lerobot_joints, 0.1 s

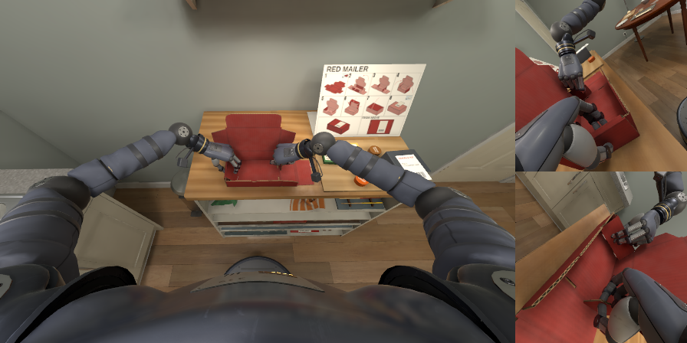R joints 46 40 -64 96 71 -47 -54, 536 -97 911, 37 0 -93, 0 100 0, 0, tips 17 41 106, 19 56 107, 6 45 63, -10 43 56, -22 42 51. L joints 53 42 -69 86 106 -58 -63, 495 111 925, -6 -17 -98, -1 99 -17, 27, tips 15 -27 124, 23 -69 125, 6 -69 125, -10 -41 62, -21 -39 56. Torso joints 798. Base. Head 0 57. Camera 119 0 1496, 54 0 -84, 0 -100 0
{"right_j1.pos": 45.6, "right_j2.pos": 40.4, "right_j3.pos": -64.5, "right_j4.pos": 96.5, "right_j5.pos": 70.7, "right_j6.pos": -47.4, "right_j7.pos": -53.7, "right_grip.pos": 0, "right_thumb_x.pos": 17.0, "right_thumb_y.pos": 41.3, "right_thumb_z.pos": 105.6, "right_index_x.pos": 18.8, "right_index_y.pos": 55.6, "right_index_z.pos": 106.8, "right_middle_x.pos": 6.3, "right_middle_y.pos": 45.0, "right_middle_z.pos": 62.6, "right_ring_x.pos": -10.1, "right_ring_y.pos": 43.1, "right_ring_z.pos": 55.6, "right_little_x.pos": -21.9, "right_little_y.pos": 41.6, "right_little_z.pos": 51.1, "left_j1.pos": 52.5, "left_j2.pos": 42.3, "left_j3.pos": -69.4, "left_j4.pos": 86.5, "left_j5.pos": 106.4, "left_j6.pos": -57.9, "left_j7.pos": -63.1, "left_grip.pos": 28, "left_thumb_x.pos": 15.2, "left_thumb_y.pos": -26.6, "left_thumb_z.pos": 123.9, "left_index_x.pos": 23.3, "left_index_y.pos": -68.7, "left_index_z.pos": 125.0, "left_middle_x.pos": 5.8, "left_middle_y.pos": -69.0, "left_middle_z.pos": 124.8, "left_ring_x.pos": -9.7, "left_ring_y.pos": -41.2, "left_ring_z.pos": 62.2, "left_little_x.pos": -21.4, "left_little_y.pos": -39.2, "left_little_z.pos": 56.4, "t1.pos": 798.1, "forward.pos": 0.0, "left.pos": 0.0, "turn_left.pos": 0.0, "pan.pos": -0.1, "tilt.pos": 57.2}

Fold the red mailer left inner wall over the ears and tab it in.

{"right_j1.pos": 45.5, "right_j2.pos": 40.4, "right_j3.pos": -64.5, "right_j4.pos": 96.1, "right_j5.pos": 70.6, "right_j6.pos": -47.3, "right_j7.pos": -53.5, "right_grip.pos": 0, "right_thumb_x.pos": 18.8, "right_thumb_y.pos": 60.6, "right_thumb_z.pos": 93.2, "right_index_x.pos": 24.9, "right_index_y.pos": 33.6, "right_index_z.pos": 86.9, "right_middle_x.pos": 6.3, "right_middle_y.pos": 45.1, "right_middle_z.pos": 62.6, "right_ring_x.pos": -10.2, "right_ring_y.pos": 43.4, "right_ring_z.pos": 55.4, "right_little_x.pos": -21.5, "right_little_y.pos": 41.6, "right_little_z.pos": 51.1, "left_j1.pos": 49.0, "left_j2.pos": 42.7, "left_j3.pos": -65.6, "left_j4.pos": 82.8, "left_j5.pos": 116.4, "left_j6.pos": -59.0, "left_j7.pos": -73.2, "left_grip.pos": 10, "left_thumb_x.pos": 16.2, "left_thumb_y.pos": -39.6, "left_thumb_z.pos": 120.9, "left_index_x.pos": 23.3, "left_index_y.pos": -63.7, "left_index_z.pos": 124.0, "left_middle_x.pos": 5.8, "left_middle_y.pos": -63.0, "left_middle_z.pos": 122.8, "left_ring_x.pos": -9.7, "left_ring_y.pos": -41.2, "left_ring_z.pos": 61.2, "left_little_x.pos": -21.4, "left_little_y.pos": -40.2, "left_little_z.pos": 55.4, "t1.pos": 796.5, "forward.pos": 0.0, "left.pos": 0.0, "turn_left.pos": 0.0, "pan.pos": -0.1, "tilt.pos": 57.1}
